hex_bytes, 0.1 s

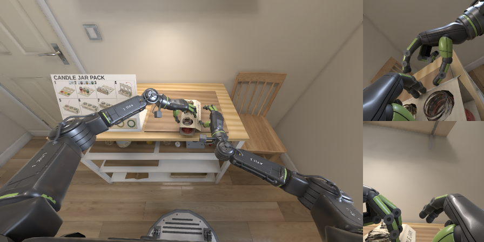R 115 432 464, -40 47 79, 36 -71 61, 61, tips 15 9 124, 24 85 125, 6 85 125, -10 40 66, -21 39 60. L 26 455 467, 34 94 7, -92 35 -17, 80, tips 15 1 124, 24 -94 126, 6 -94 125, -10 -40 66, -21 -39 59. Base. Head 2 46. Camera 532, 0 72 70, 100 0 0

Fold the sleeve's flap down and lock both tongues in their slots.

7F77F880380080080058E8047F38008008008008008008008008008008008008008078078068008008003848097B680B80081B807800820807800800800800800800800800800800800
